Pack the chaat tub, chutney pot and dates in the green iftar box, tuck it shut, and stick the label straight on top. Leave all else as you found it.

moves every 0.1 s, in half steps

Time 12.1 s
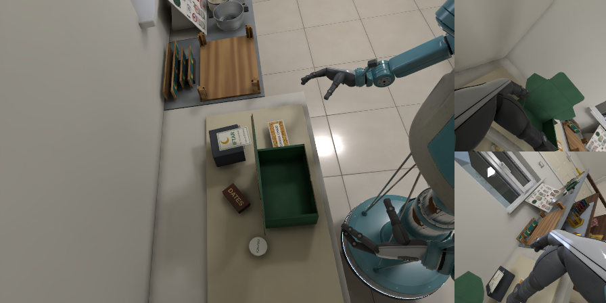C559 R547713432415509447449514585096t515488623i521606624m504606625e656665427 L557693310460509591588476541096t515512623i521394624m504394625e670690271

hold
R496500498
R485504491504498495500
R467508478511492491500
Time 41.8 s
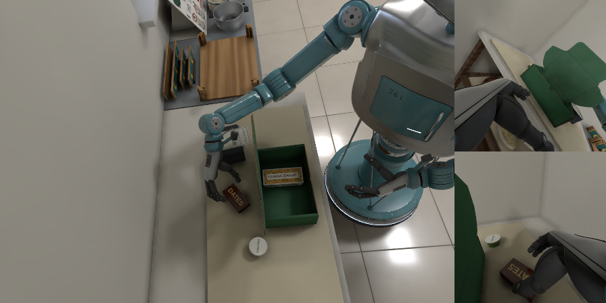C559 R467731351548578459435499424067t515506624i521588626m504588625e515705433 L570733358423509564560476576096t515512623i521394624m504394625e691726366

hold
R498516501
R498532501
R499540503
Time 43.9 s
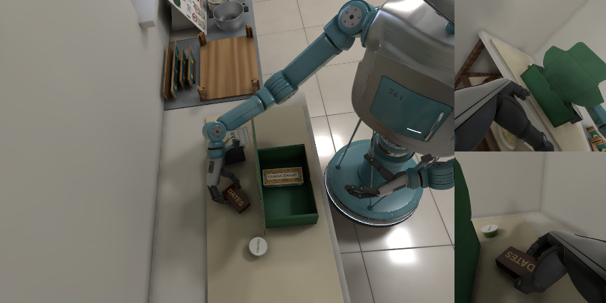C559 R467742351547578458435499424050t515512624i521579625m504574626e517706431 L570733358423509564560476576096t515512623i521394624m504394625e691726366

Rt501510499i500494500m500500499
Rt501514498i500492499m500499499
Rt501511499m500497500
Rt501511499i500492499m500496500
Rt501510499m500495499
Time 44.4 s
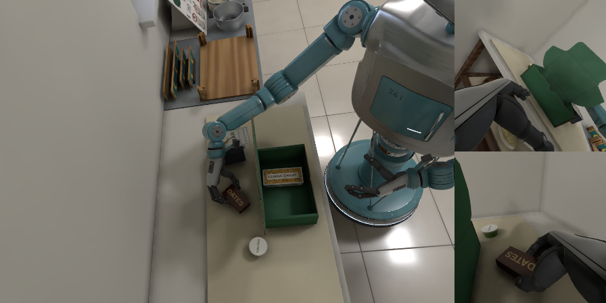C559 R467742351547578459435499424046t515515624i521577625m504575625e517706431 L570733358423509564560476576096t515512623i521394624m504394625e691726366

Rm500496499
hold
R500490500
R500474500
R500458500
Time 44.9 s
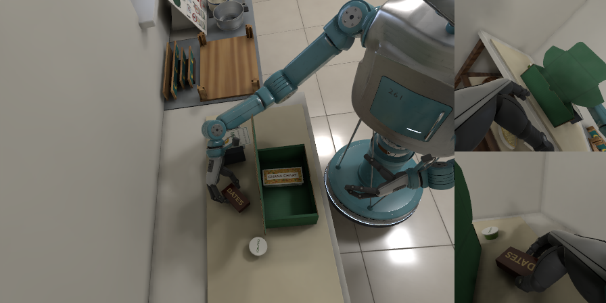C559 R467739351547578459435499424046t515515624i521577625m504575625e517706432 L570733358423509564560476576096t515512623i521394624m504394625e691726366

R500446500500502500500
R500446500
R498456501
R498472501
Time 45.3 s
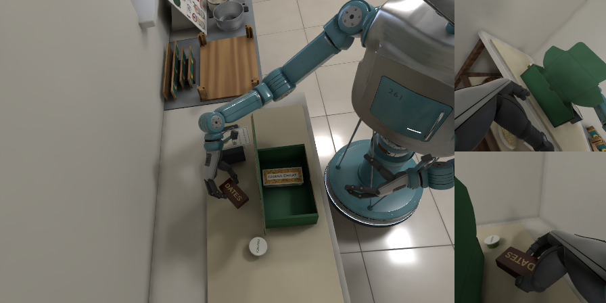C559 R467729351547578458434499425046t515515624i521577625m504575625e515705433 L570733358423509564560476576096t515512623i521394624m504394625e691726366

R500488500
hold
hold
R500480500500502500500
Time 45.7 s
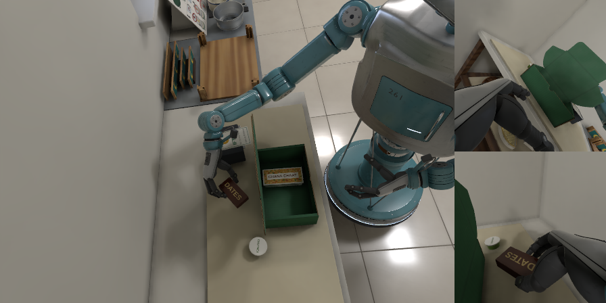C559 R467728351547578458434499425046t515515624i521577625m504575625e515704433 L570733358423509564560476576096t515512623i521394624m504394625e691726366

R498456501
R497424499500504500500
R497404499499506498500
R497390499500508500500
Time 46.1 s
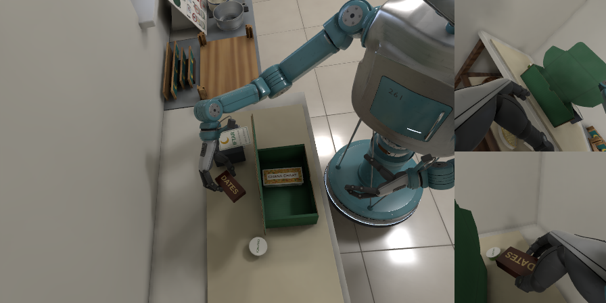C559 R466712351546577456431499427046t515515624i521577625m504575625e512701434 L570733358423509564560476576096t515512623i521394624m504394625e691726366

R497386499500508500500
R499386498500508500500
R502386499500508500500
R507386500500508500500
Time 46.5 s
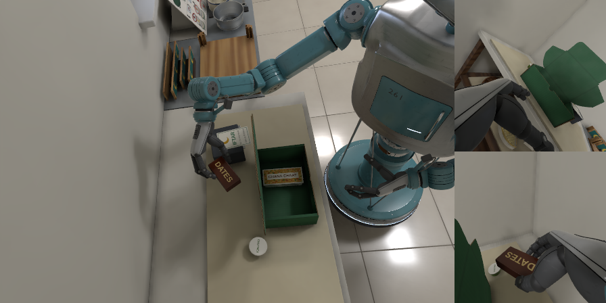C559 R466688351543578454427499432046t515515624i521577625m504575625e507692432 L570733358423509564560476576096t515512623i521394624m504394625e691726366

R513388499499510498500
R523390500499510498500
R535392500500508500500
R554402500
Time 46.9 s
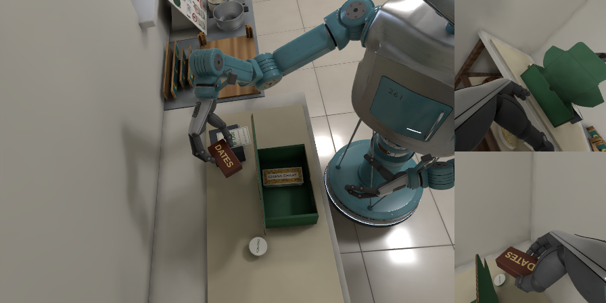C559 R472665351540578451423499436046t515515624i521577625m504575625e504682428 L570733358423509564560476576096t515512623i521394624m504394625e691726366

R571416501500504500500
R588438502
R599458505e500498496
R607484502e495502519
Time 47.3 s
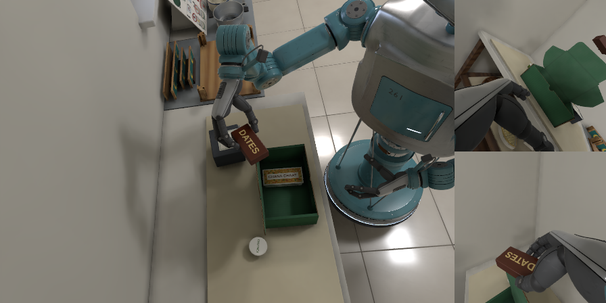C559 R490653351539578450422499438046t515515624i521577625m504575625e504679426 L570733358423509564560476576096t515512623i521394624m504394625e691726366

R607510502e496510531
R603538500499500498500e505532523
R592562497499502498500
R573582493501504497500 L500500500
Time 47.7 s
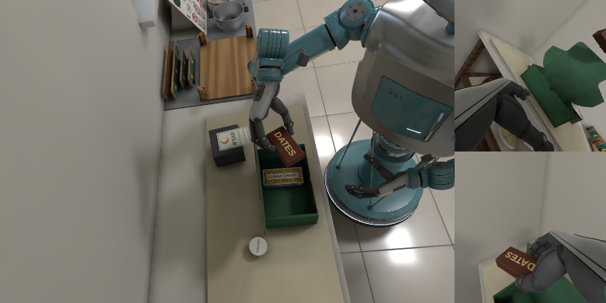C559 R511662351538577449421499439046t515515624i521577625m504575625e504685431 L570733358423509564560476576096t515512623i521394624m504394625e691727366

R556596491502506499500
R539606490500508500500
R526610489500510500500
R514612489502512499500
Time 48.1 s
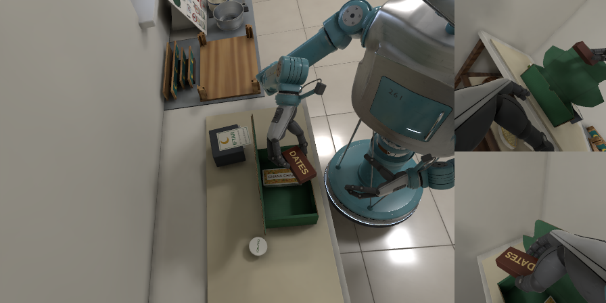C559 R518684349534578447417499445046t515515624i521577625m504575625e511699436 L570733358423509564560476576096t515512623i521394624m504394625e691727366

R510612489502512499500
R505612490500516500500e556570534
R502612492500518500500
R500612493500520500500
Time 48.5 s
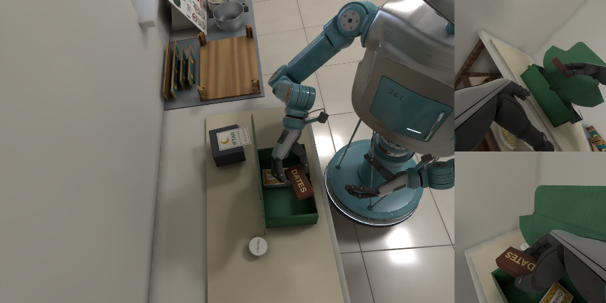C559 R519708346528578444411500455046t515515624i521577625m504575625e521713443 L570733358423509564560476576096t515512623i521394624m504394625e691726366

R499614494500522500500
R499614494500526500500
R498608497500526500500
R499592498500520500500
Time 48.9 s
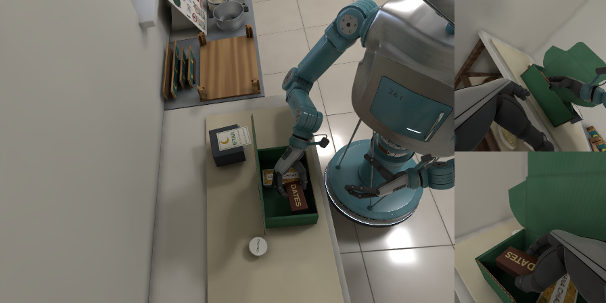C559 R518731345519578440404500471046t515515624i521577625m504575625e534723449 L570733358423509564560476576096t515512623i521394624m504394625e691726366

R500574500500512500500e536520516
R500554500500506500500e520510513
R500538500498504501500t501508499i499494499m500497499e512506509
R500518500t500503500i500498500m500499500
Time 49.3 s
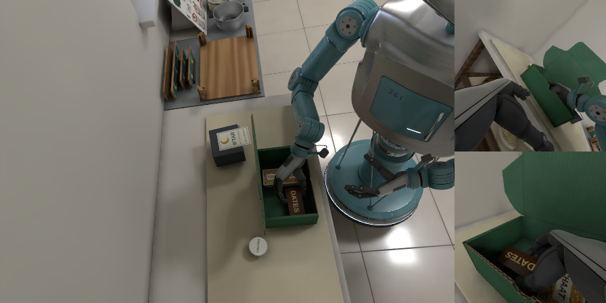C559 R518741345516577438403500475046t515515624i521577625m504575625e539726451 L570733358423509564560476576096t515512623i521394624m504394625e691726366

R500506500500500500500t500499500i500501500m500501500
Rt500499500i500502500m500502500
Rt500499500i500502500m500502500
Rt500498500i500502500m500503500
Rt500495500i500504500m500506500
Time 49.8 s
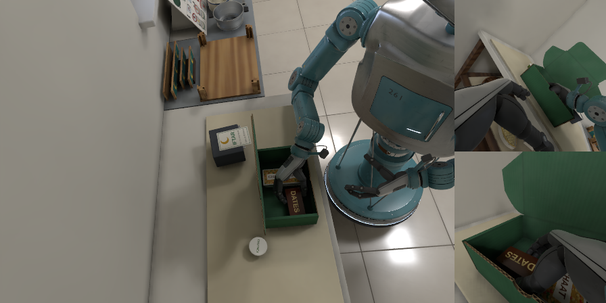C559 R518741345516577439403500475051t515513624i521580625m504577625e540726451 L570733358423509564560476576096t515512623i521394624m504394625e691727366

Rm500506500
Rt500498500
Rt500501500
hold
hold
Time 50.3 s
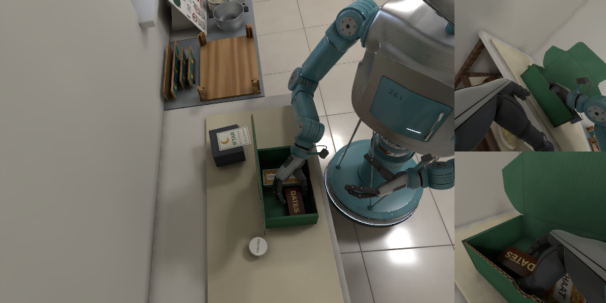C559 R518741345516577439403500475058t515510624i521583625m504583625e540726451 L570733358423509564560476576096t515512623i521394624m504394625e691727366

R501480502
R501458502
R498440501498506501500
R496432500497512499500
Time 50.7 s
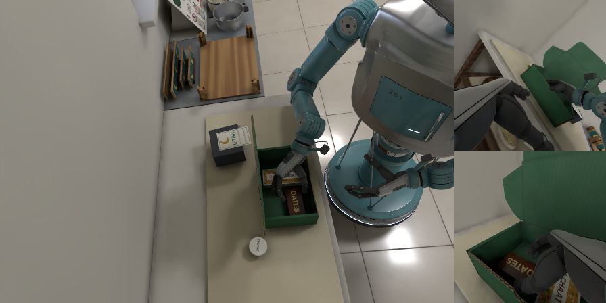C559 R518734345515577438403499476058t515510624i521583625m504583625e538725449 L570733358423509564560476576096t515512623i521394624m504394625e691727366

R491422505494520499500
R487414510492528498500e496496455
R496408517490532499500e498496447
R507410519491532501500e503496440
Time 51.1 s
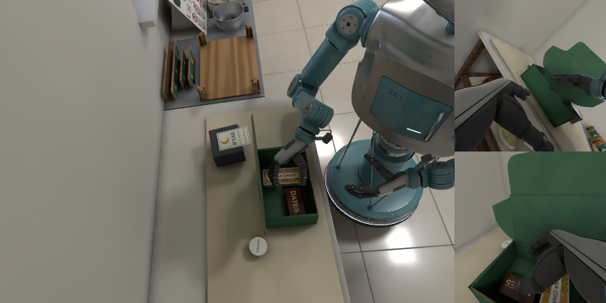C559 R516716347504574432400500494058t515510624i521583625m504583625e538725441 L570733358423509564560476576096t515512623i521394624m504394625e692726366

R514426519492528502500e505496447
R514448515495520503500
R508472509
R504490502500504500500
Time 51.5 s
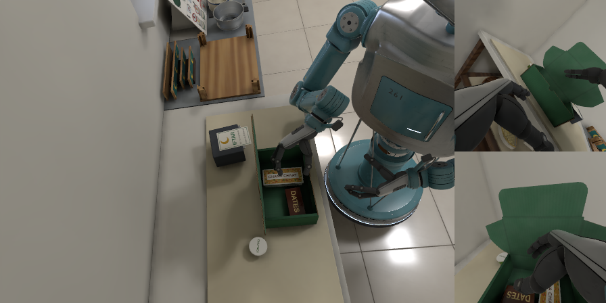C559 R518705350492571430400498509058t515510624i521583625m504583625e539724432 L570733358423509564560476576096t515512623i521394624m504394625e692726366

R500500500
hold
hold
hold
B500501499
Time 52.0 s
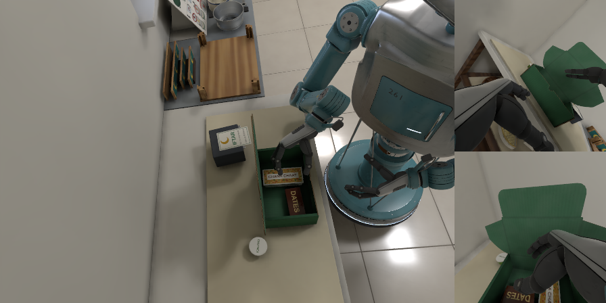C559 R518705350492571430400498510058t515510624i521583625m504583625e539724432 L570733358423509564560476576096t515512623i521394624m504394625e692726366

B499502493
B497503482
B496506468
B494509455
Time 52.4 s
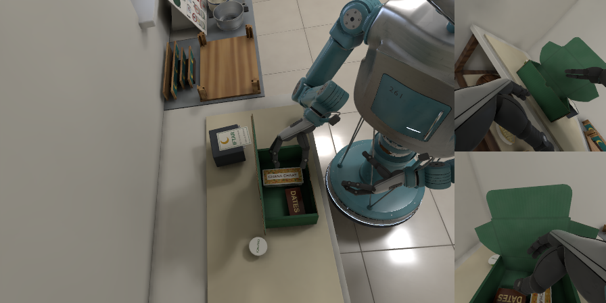C559 R515705358487571430401498517058t515510624i521583625m504583625e541724436 L569733362428509569566476572096t515512623i521394624m504394625e691726363

B492511445
B491512437
B490514431
B490515427
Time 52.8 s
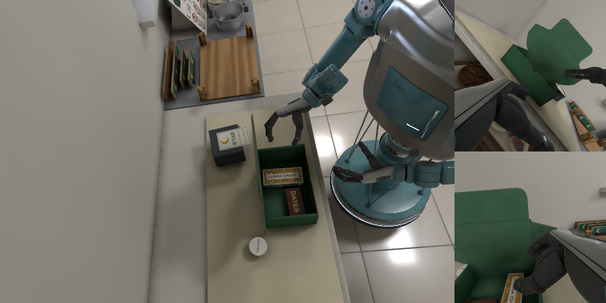C559 R513705381474571434407498536058t515510624i521583625m504583625e553724452 L566733374443509582578476558096t515512623i521394624m504394625e686726352

B490515425
B490514426
B491513430
B492512437
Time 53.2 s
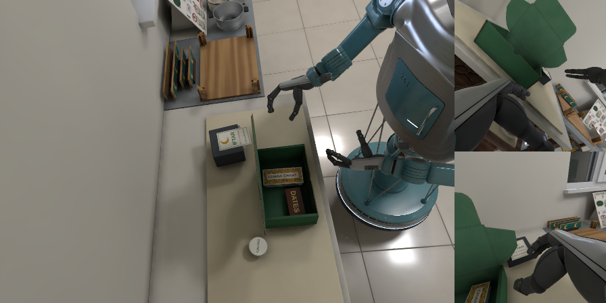C559 R515704406460571442417498555058t515510624i521583625m504583625e570724466 L565733388462509592589476539096t515512623i521394624m504394625e677726340

B492511445
B493509455
B495507467
B497504480
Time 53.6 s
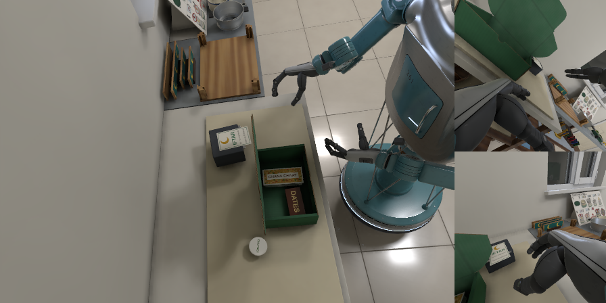C559 R519704419453571447424498565058t515510624i521583625m504583625e582724474 L566733395474509596593476528096t515512623i521394624m504394625e671726333

hold
hold
hold
hold
hold
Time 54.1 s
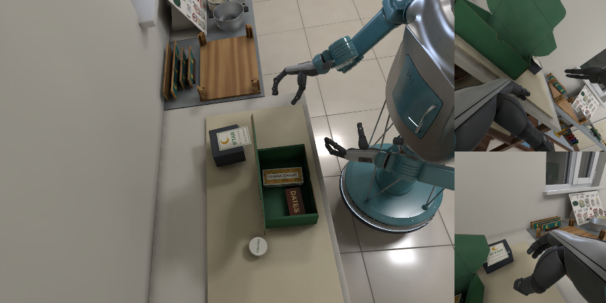C559 R519705420453571447424498566058t515510624i521583625m504583625e583724474 L566733396474509596593476527096t515512623i521394624m504394625e670726332

L499498498
L491488482497500499500
L482474464493500500500
L469458442486500497500t500495501i500503501m500502500
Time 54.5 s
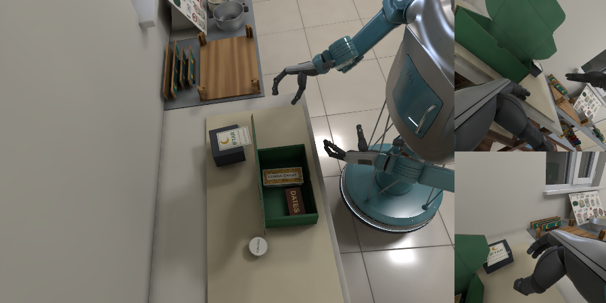C559 R519705420453571447424498566058t515510624i521583625m504583625e583724474 L564730391474512596593477528096t515512623i521394624m504394625e669727331

L460448424481500495500t500498501i500502501
L456442414474498495500t500493502i500505502m500504500
L454442411471498495500t500499500i500502500
L452446410470498493500i500501500
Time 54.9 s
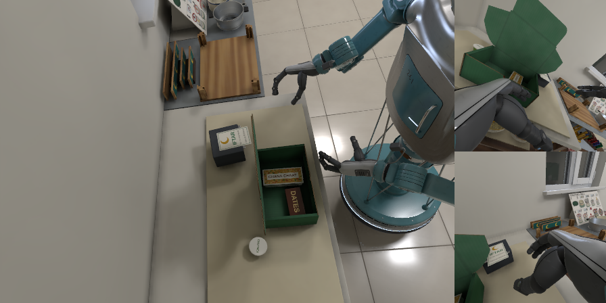C559 R519705420453571447424498566058t515510624i521583625m504583625e583724474 L555719372474531592592479533093t515507625i521399626m504398625e658728323

L451452408469498491500t500501500i500500499m500502500
L449462407469498491500
L450470404470498493500t500498500i500502500m500502500
L450480404472498493500t500495501i500503501m500501500
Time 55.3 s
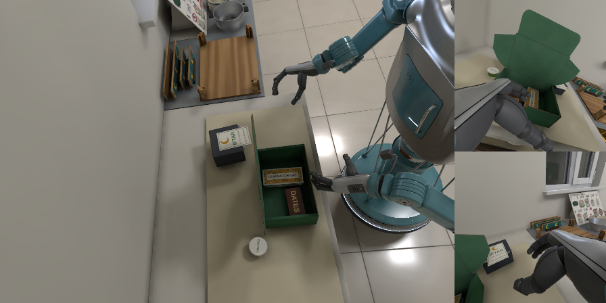C559 R519705420453571447425498566058t515510624i521583625m504583625e583724474 L544712352476552582590481539091t515506625i521400625m504400625e640723307

L447490403475498494500t500499500i500502500m500502500
L446500404479498496500t500498500i500503500
L443508404482498497500t500492501i500507501m500504500
L442516406485500498500t500499500i500501500m500501500
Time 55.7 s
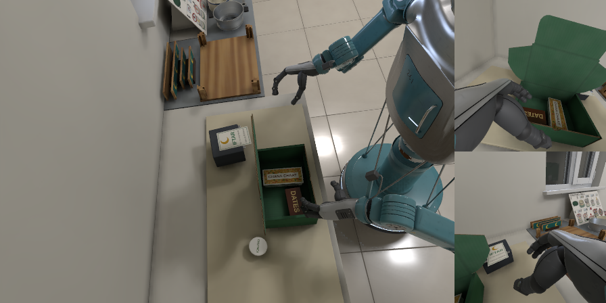C559 R519705420453571447425498566058t515510624i521583625m504583625e583724474 L533713332477564574589484542081t515501625i521406626m504402625e631715297

L437522410485500498500t500493501i500506501m500504500
L433528414486502499500t500502499i500499499m500502500
L428530422486502499500t500498500i500502500m500502500
L419532433486502499500t500488500i500508500m500505500
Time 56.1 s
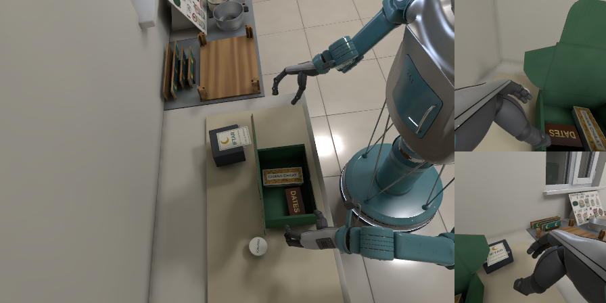C559 R519705420453571447425498566058t515510624i521583625m504583625e583724474 L519719314479571567590487541078t515499625i521407626m504405625e621709293

L409530443487504501500t500499499i500501500m500503500
L399528459484506501500t500498500i500502500
L396526472480506503500t500505499i500497499m500501500
L397524489478508502500
